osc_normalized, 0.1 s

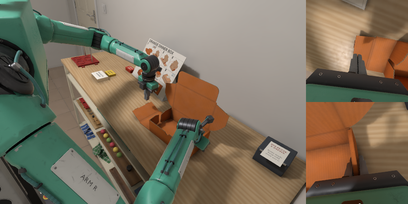R 669 -215 848, 53 16 -83, 29 -96 0, 13. L 566 139 914, 0 11 -99, 29 -95 -11, 1. Base. Camera 209 -625 1474, 38 73 -57, 90 -43 5

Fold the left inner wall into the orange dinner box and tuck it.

[0.000, 0.000, 0.000, 0.000, 0.000, 0.000, 0.77, -0.019, 0.058, -0.086, 0.042, 0.021, -0.002, 0.90, 0.000, 0.000, 0.000]
